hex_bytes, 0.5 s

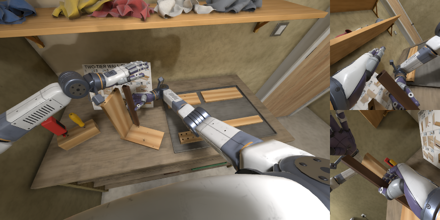R -164 462 376, -29 -5 -95, -95 -11 30, 19, tips 16 27 124, 21 61 125, 4 61 124, -13 59 121, -27 58 109. L -135 353 414, 40 84 37, -62 55 -56, 29, tips 56 -104 74, 27 -144 97, 4 -153 102, -18 -145 97, -39 -122 87. Base. Head -14 52. Camera 665, 0 79 61, 100 0 0

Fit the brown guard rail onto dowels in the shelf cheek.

7F97EC7FA800800800F627E77FE80D80080080080880A8137FA819802800800800800800800800800800B17800800800800800800800800800800800800800800800800800800800800
